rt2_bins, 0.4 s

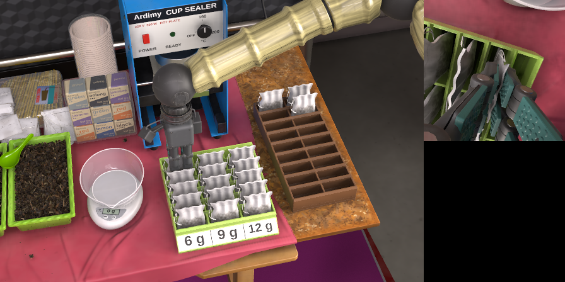R 808 -197 84, 1 0 -100, 66 -75 1, 5. Base. Camera 235 641 1274, 34 -58 -74, -87 -48 -2

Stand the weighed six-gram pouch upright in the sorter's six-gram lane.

0 128 128 124 128 128 128 247 128 128 128
